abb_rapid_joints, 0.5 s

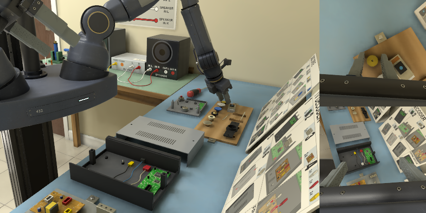R joints -17 5 -22 114 37 54 56, 415 -130 363, 24 70 -67, 95 -3 30, 110. L joints 58 45 1 95 59 -20 128, 327 668 31, 15 52 -84, 96 -27 0, 34. Torso joints 576. Base. Camera 883 -364 454, -62 68 -38, 73 69 4
T_ROB_R: MoveAbsJ [-16.6,5.3,-22.5,114.2,36.5,54.3,56.0], vmax, fine, tool0;
T_ROB_R: g_MoveTo 110.0;
T_ROB_L: MoveAbsJ [58.4,45.1,0.7,95.0,59.3,-19.8,128.4], vmax, fine, tool0;
T_ROB_L: g_MoveTo 33.7;
Set_torso [576.4];
Set_base [0.0,0.0,0.0];

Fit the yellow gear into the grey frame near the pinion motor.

T_ROB_L: MoveAbsJ [58.1,44.4,0.3,95.3,60.1,-19.5,127.9], vmax, fine, tool0;
T_ROB_L: g_MoveTo 0.0;
